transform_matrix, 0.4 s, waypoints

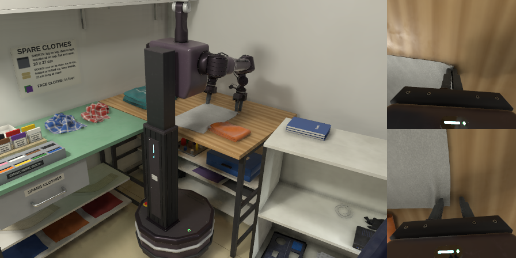R 568 -72 821, -12 -1 -99, 99 0 -12, 39. L 555 182 814, -22 0 -97, 97 0 -22, 3. Base. Camera -1222 -1140 1661, 70 57 -43, 64 -77 2
right matrix: 0.001 0.993 -0.119 0.568 1.000 -0.002 -0.006 -0.072 -0.006 -0.119 -0.993 0.821; gripper: 0.039
left matrix: 0.001 0.975 -0.223 0.555 1.000 0.000 0.003 0.182 0.003 -0.223 -0.975 0.814; gripper: 0.003
base: 0.000 0.000 0.000

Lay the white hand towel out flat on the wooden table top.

right matrix: 0.001 0.998 -0.055 0.573 1.000 -0.001 0.000 -0.071 0.000 -0.055 -0.998 0.829; gripper: 0.046
left matrix: 0.001 0.975 -0.223 0.554 1.000 0.000 0.003 0.183 0.003 -0.223 -0.975 0.811
